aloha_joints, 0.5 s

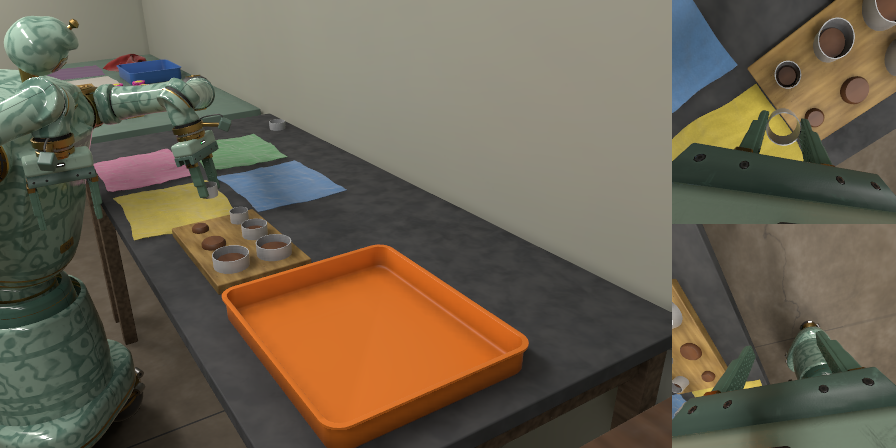R joints 153 74 -106 123 -116 132 -126, 432 -340 163, 0 -1 -100, -80 -61 0, 86. L joints 116 9 -82 89 -136 117 -149, 574 -22 100, 22 -3 -98, -16 -99 0, 42. Torso joints 125. Base. Camera 1096 -1289 606, -16 90 -41, 99 16 -4
[2.029, 0.152, -1.425, 1.556, -2.375, 2.046, -2.601, 0.38, 2.665, 1.293, -1.846, 2.148, -2.018, 2.310, -2.192, 0.78, 0.125, 0.000, 0.000, 0.000]

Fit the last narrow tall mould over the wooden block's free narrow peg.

[2.019, -0.001, -1.473, 1.445, -2.335, 1.941, -2.605, 0.37, 2.667, 1.294, -1.845, 2.147, -2.017, 2.312, -2.193, 0.78, 0.124, 0.000, 0.000, 0.000]
